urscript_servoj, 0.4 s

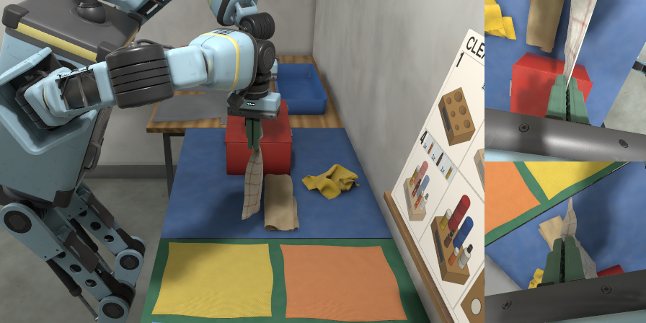R joints 142 40 -113 102 -71 82 -18, 496 -210 264, 0 -2 -100, -96 27 -1, 2. L joints 157 1 -138 86 -34 61 -40, 505 32 265, -1 0 -100, -100 0 1, 2. Torso joints 434. Base. Camera 473 -1208 769, 0 87 -48, 100 0 0
servoj([2.4725, 0.6972, -1.9773, 1.7804, -1.2344, 1.4365, -0.3115]) # right
rq_move(249) # right
servoj([2.7373, 0.0126, -2.4030, 1.5037, -0.5981, 1.0702, -0.6978]) # left
rq_move(251) # left
set_torso([0.434])
set_base([0.000, 0.000, 0.0000])

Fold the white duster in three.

servoj([2.4507, 0.7042, -1.9600, 1.7818, -1.2596, 1.4424, -0.5478]) # right
rq_move(255) # right
servoj([2.7047, 0.0457, -2.3544, 1.5155, -0.6712, 1.0861, -0.6485]) # left
rq_move(255) # left
